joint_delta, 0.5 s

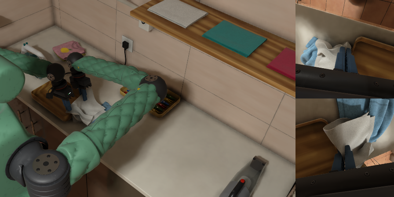R joints 90 1 -105 93 -87 92 92, 633 211 98, -6 -29 -96, 0 -96 29, 4. L joints 60 65 -75 136 76 -74 69, 528 212 99, 4 -29 -96, -1 96 -29, 2. Torso joints 786. Base. Camera -246 -790 1340, 61 42 -68, 63 -78 8

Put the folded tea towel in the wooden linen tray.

R499484497483503510495502 L494512502498506516487502 B500500501
